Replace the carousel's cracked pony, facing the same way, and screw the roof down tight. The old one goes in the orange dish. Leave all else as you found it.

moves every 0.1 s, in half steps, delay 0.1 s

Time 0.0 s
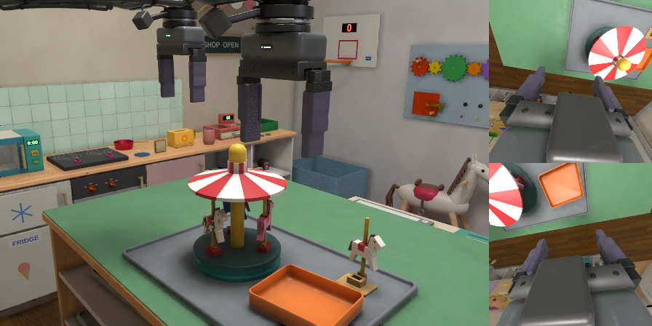C515 R509527377500600500566500425094e432481330 L468522458500600500566500425094e381474432

hold
R500494500 L500494500
R500480500e500482500 L500480500e500482500
R500468500e500464500 L500468500e500464500
R502464500e500458500 L502464500e500458500
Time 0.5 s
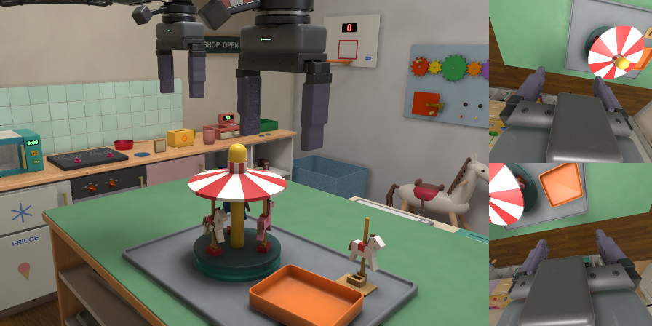C515 R509524377500600500566500425094e432480330 L468519458500600500566500425094e381473432

R500472500e500468500 L500474500e500470500
R500486500e500486500 L500486500e500486500
hold
hold
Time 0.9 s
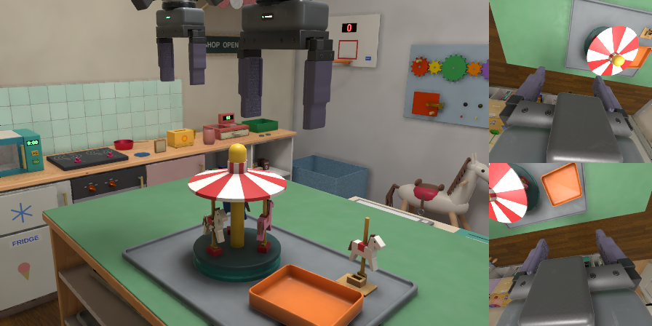C515 R509519377500600500566500425094e432473330 L468515458500600500566500425094e382466432

hold
L500500500
B504496500
B512488501
B522479502
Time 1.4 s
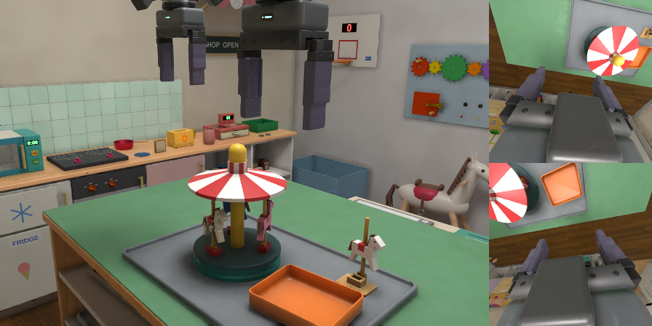C515 R509519377500600500566500425094e432473330 L468515458500600500566500425094e382466432

B530471502
B536464502
B541460503
B543458503
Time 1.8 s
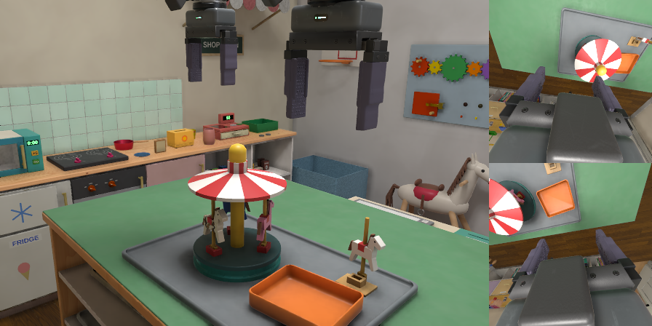C515 R527519377500600500566500425094e450473330 L485515458500600500566500425094e399466431

B543457503
B542459503
B538464503
B531470503
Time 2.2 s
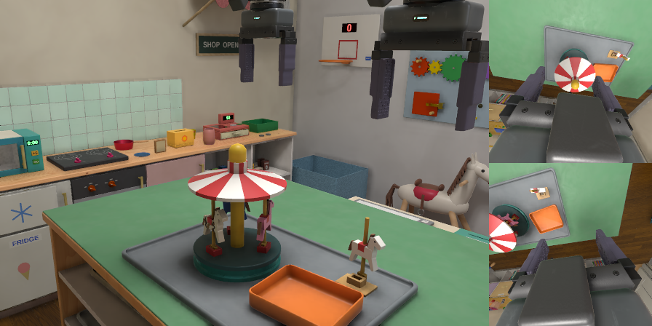C515 R554519376500600500567500426094e477473329 L512515457500600500567500426094e426466430

B524477502
B515485501
B506493500
hold
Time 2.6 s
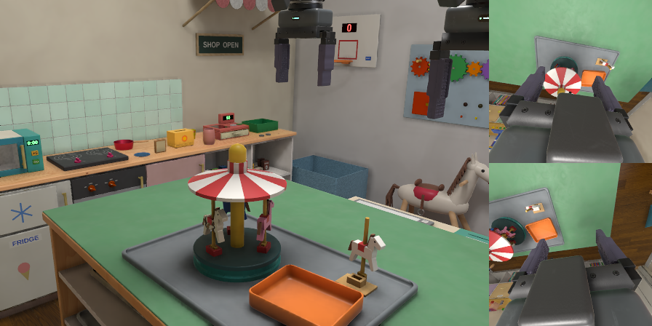C515 R570519377500600500567500426094e493473329 L527514457500600500567500426094e441466429

hold
hold
hold
hold
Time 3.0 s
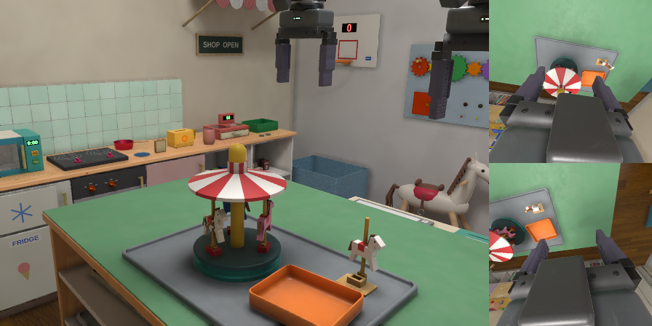C515 R570519377500600500567500426094e493473328 L527515457500600500567500426094e441466429

R486502507500514500500 L484502500500504500500
R470502516500530500493 L465506501500510500492
R445504525500552500500 L440512501500518500500
R429506534500570500487 L421516503500524500487
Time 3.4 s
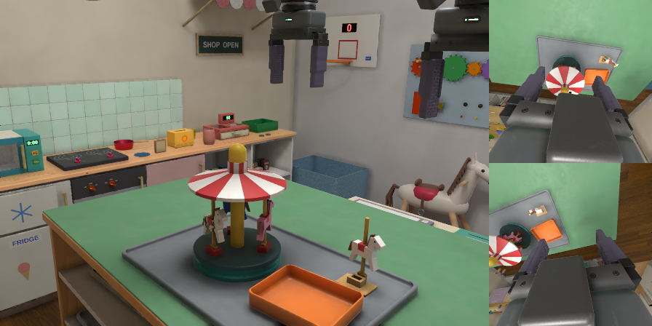C515 R565519379500600500554500416094e492473327 L522515457500600500563500422094e438467428

R418508539500580500500 L405518502500528500500
R413508542500588500481 L399520503500530500482
R411508544500590500500 L399520503500530502500
R411506544502588500496 L401520503500532502496
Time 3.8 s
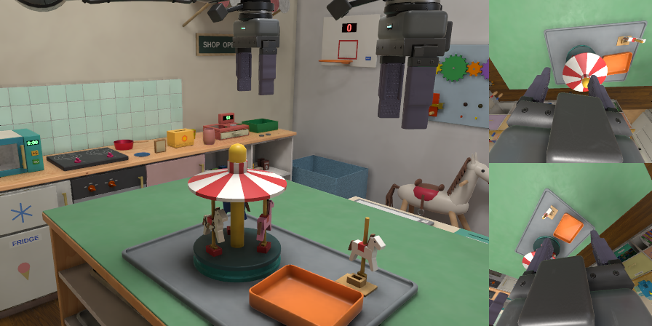C515 R547521388500600499494499400075e491472318 L501520457500600500545500411075e420472423

R414506545502588500500 L401518503500532500500
R417506543502590502496 L399518503500532500496
R417506541500590502500 L399520503500532500500
R413506542500588500496 L401520503500530500496
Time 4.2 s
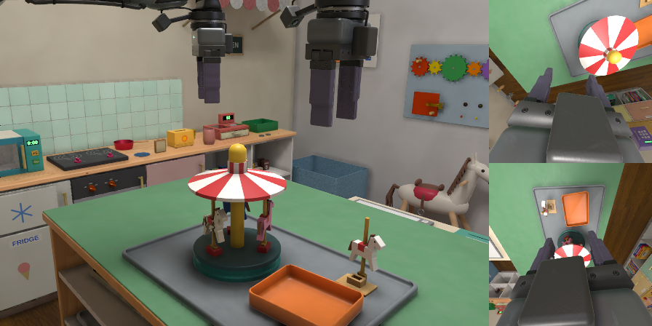C515 R527523397500600500432500427067e497472315 L478524458500600500521500402067e403473412

R413508542500588500500 L407518502500528500500
R413508542502590500496 L416516502502526502500
R417506543502586500500 L434512502502520502500
R424504539500576502500 L459508501500514500500
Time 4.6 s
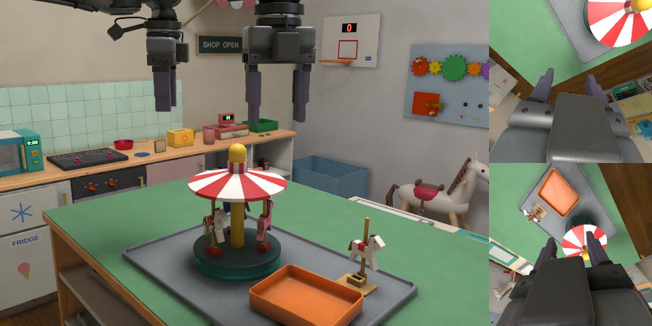C515 R508524406501600500401501486059e504472321 L458527458500600500500500400063e392469400

R445502529500558502500 L482504500
R466502517500538500500
R482502508500518500500
hold
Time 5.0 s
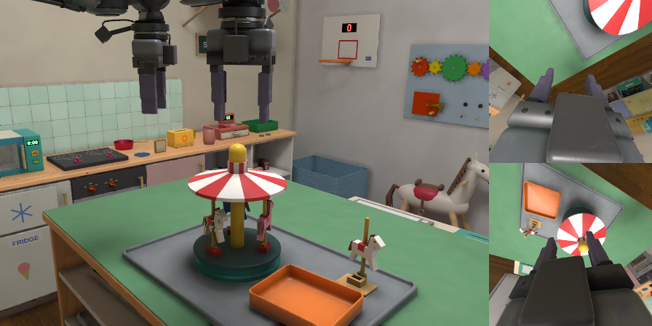C515 R497525412500600500403500525059e506472330 L454528458500600500495500400063e390468396

hold
R500498500
hold
hold
hold
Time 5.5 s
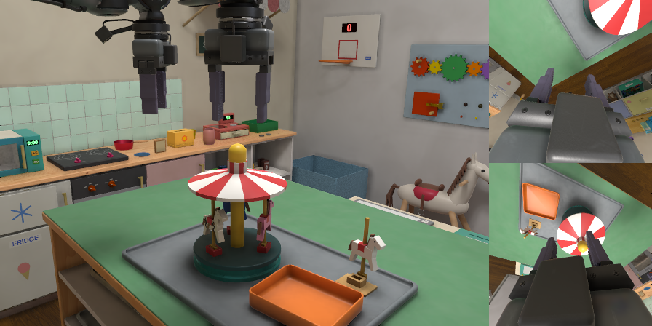C515 R497525412500600500403500526059e506472330 L455528458500600500496500400063e390468396

R500506500 L500504500
R500518500e498516500 L500516500e500516500
R498528500e502530498 L500528500e502532498
R500528500500502500500e504532499 L500528500e502534498
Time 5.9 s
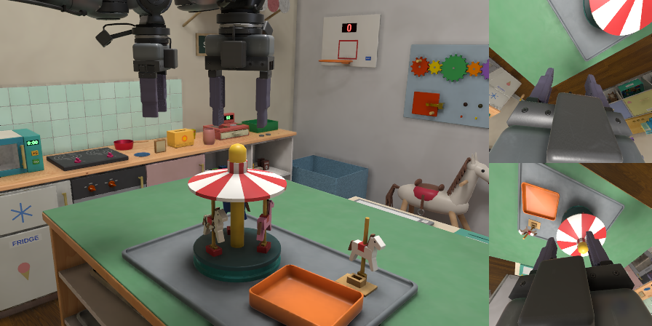C515 R497528412500600500403500526059e505473330 L455531458500600500496500400063e390469396

R502518500e502520500 L500518500e500520500
hold
hold
hold
hold
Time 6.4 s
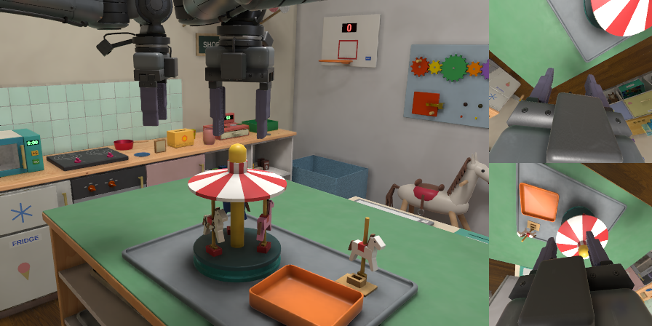C515 R497531412500600500404500526059e505478330 L455534458500600500496500400063e390474396

B500501500
B506508500
B515519501
B524529501
R499498506 B527533501
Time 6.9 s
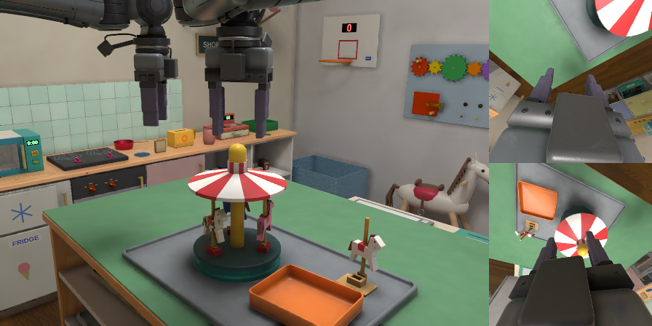C515 R496531416500600500403500526059e505478335 L454534462500600500496500400063e389474401

B524530501
B516520500
hold
hold
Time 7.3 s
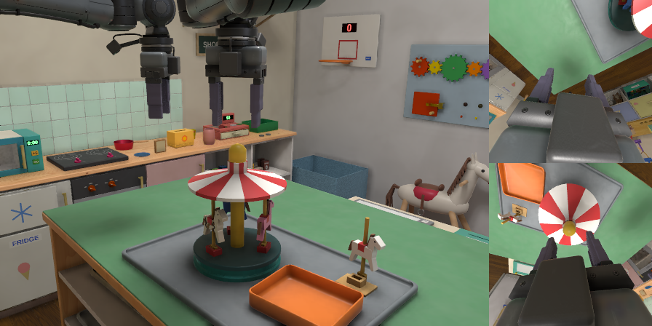C515 R495531434500600500403500526059e504478351 L453534480500600500496500400063e388474417

hold
hold
hold
hold
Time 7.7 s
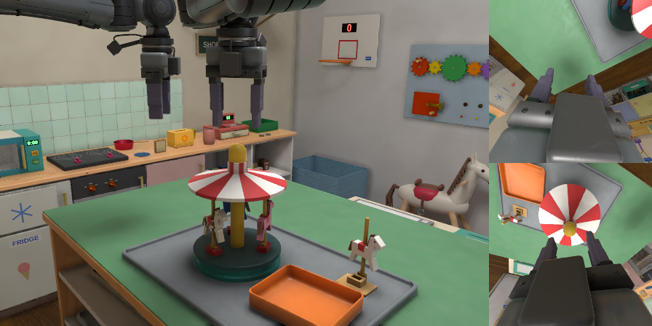C515 R495531433500600500403500526059e504478351 L453534479500600500496500400063e388474417

hold
R500514500500508500496
R502532498500516500490
R502548498500524500500
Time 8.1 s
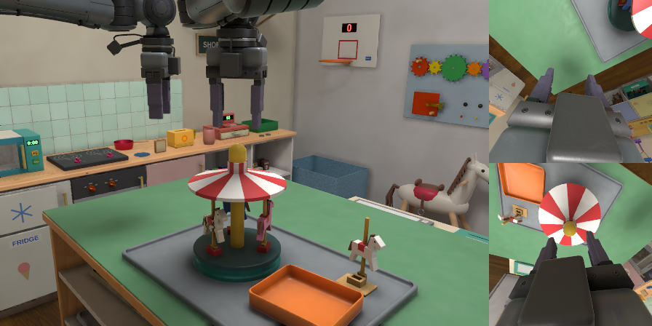C515 R495532433500600500404500529059e503478351 L453534479500600500496500400063e388474417

R502556500500530500488
R500550500500526500500
R500536498500518498500
R500520498500510498500
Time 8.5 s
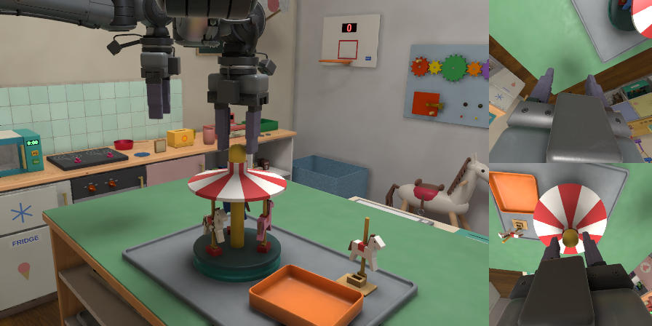C515 R496543433499600500412500547046e488479352 L453534479500600500496500400063e388474417

R500506500
hold
R502500500500500500470
R500500500
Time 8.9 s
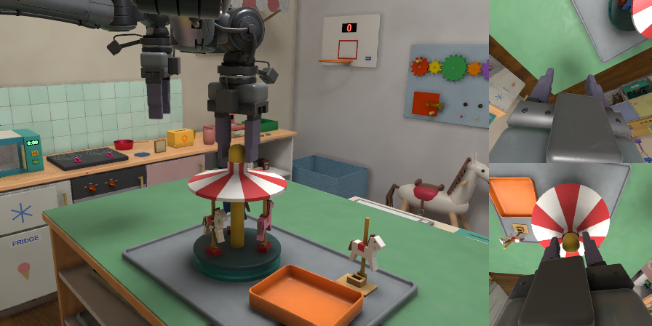C515 R496546433500600500414500551046e484478353 L453534479500600500496500400063e388474417

hold
hold
hold
hold
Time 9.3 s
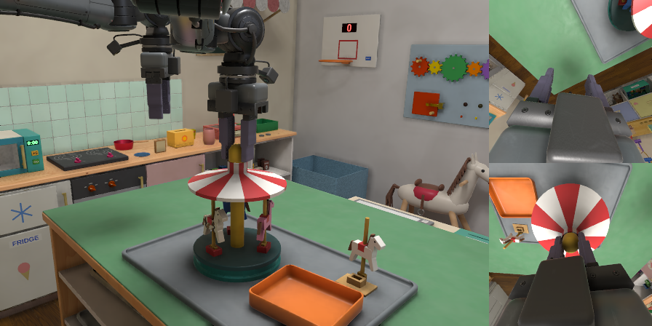C515 R496546433500600500414500551030e484478353 L453534479500600500496500400063e388474417

hold
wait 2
R500508500500484500500
R500514500500464500500
R500516500500434500500
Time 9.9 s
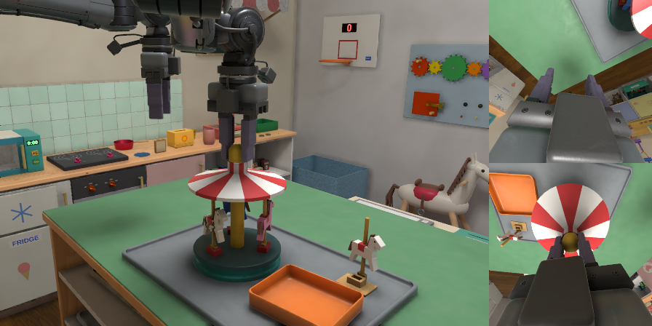C515 R496546433500600500410500543030e484478353 L453534479500600500496500400063e388473417

R500516500502404500500
R500516500502392500500
R500516500500390500500
R500516500500390500500
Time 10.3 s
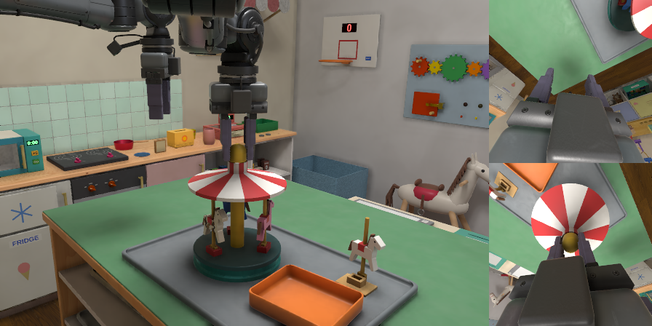C515 R496546433500600500403500474030e487479348 L453534479500600500496500400063e388473417

R500516500500390500500
R500516500500390500500
R500516500500390500500
R500516500500392500500
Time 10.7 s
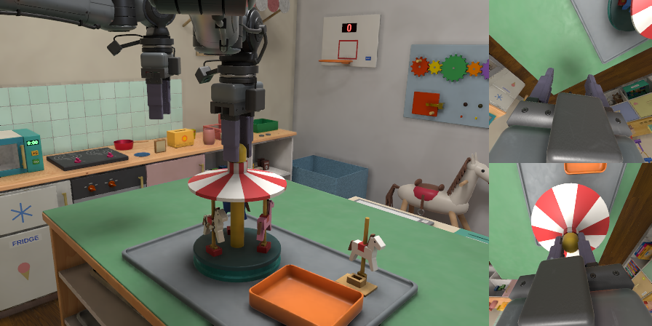C515 R496546433500600500455500411030e489479344 L453534479500600500496500400063e388474417

R500514500500390500500
R500514500500390500500
R500514500500390500500
R500514500500390500500
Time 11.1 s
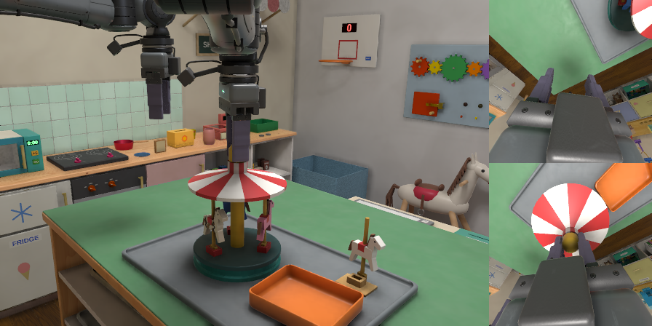C515 R496545433500600500535500406030e490479343 L453534479500600500496500400063e388474417

R500514500500390500500
R500514500500390500500
R500514500500390500500e523500515
R500514500500390500500e526500520
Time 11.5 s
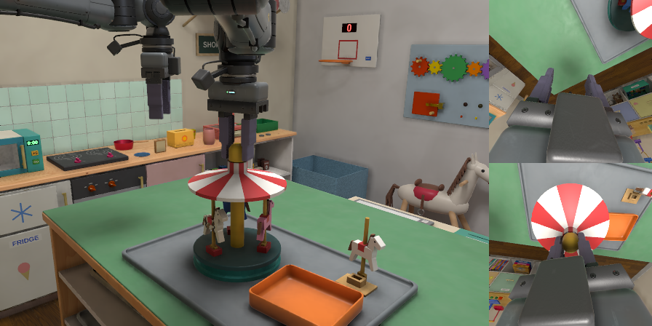C515 R496545433500600500593500464030e492479344 L453534479500600500496500400063e388474417

R500514500500392500500e528500521
R500514500500392500500
R500514500500390500500
R500514500500390500500
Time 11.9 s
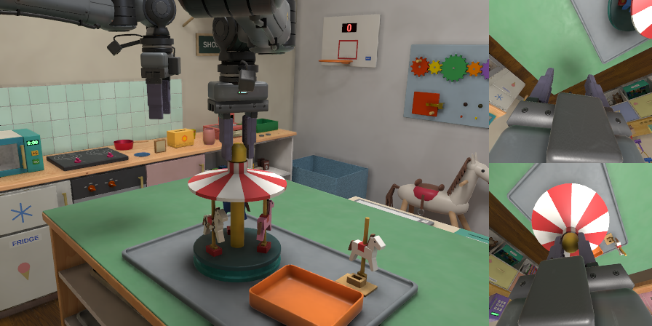C515 R496545433500600500590500544030e495479349 L453534479500600500496500400063e388474417

R500514500500390500500
R500514500500390500500e551494519
R500514498500392500500e538496506
R500514498500392500500e527498500
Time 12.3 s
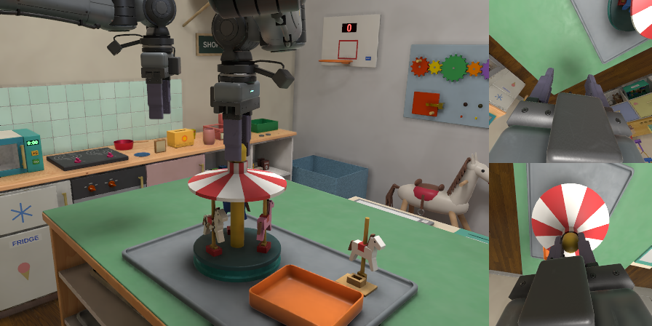C515 R496545433500600500528500596030e500478355 L453534479500600500496500400063e388473417

R500512498500390500500e521498496
R500512500500390500500e522498495
R500512500500390500500e521498496
R500512500500390500500e519498496
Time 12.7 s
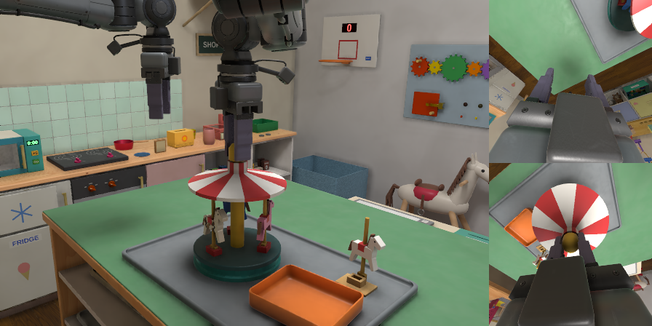C515 R496545433500600500447500585030e501478355 L453534479500600500496500400063e388473417

R500512500500390500500e519498496
R500512500500390500500e519498496
R500512500500390500500e519498496
R500512500500392500500e519498496
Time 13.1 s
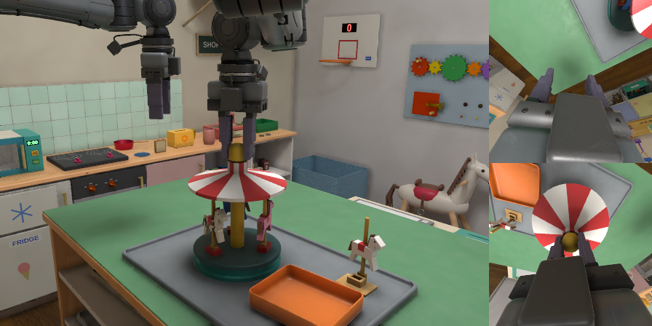C515 R496545433500600500402500518030e501478355 L453534479500600500496500400063e388474417

R500510500500398500513e517498496
R500506500500436500500e507500495
R500500500
R500498500500496500500
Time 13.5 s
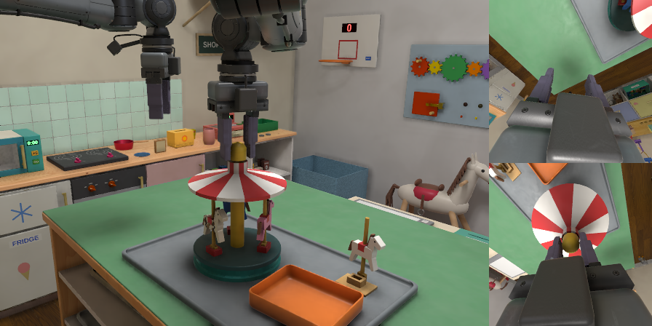C515 R496545433500600500408500460042e501478355 L453534479500600500496500400063e388474417

hold
hold
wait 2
R500500500500546500500
R500500500500592500500
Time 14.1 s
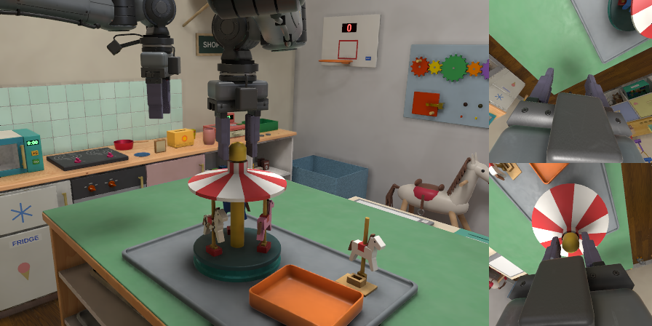C515 R496545433500600500408500460043e500478355 L453534479500600500496500400063e388474417

R498500500500606500500
R500500500500608500500
R500500500500608500500
R500502498500608498500
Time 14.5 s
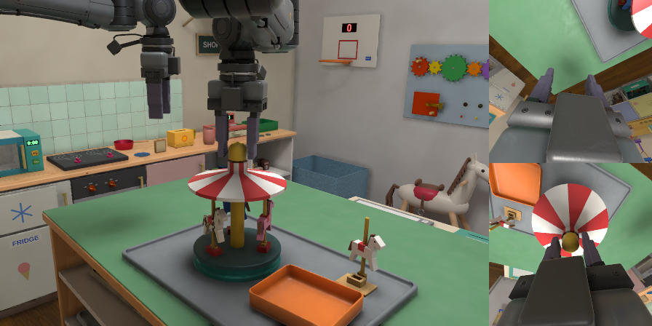C515 R496545433499600500406500535043e494479350 L453534479500600500496500400063e388474417

R500500500500606498500
R500500500500606500500
R500500500500606500500
R500500500500606498500
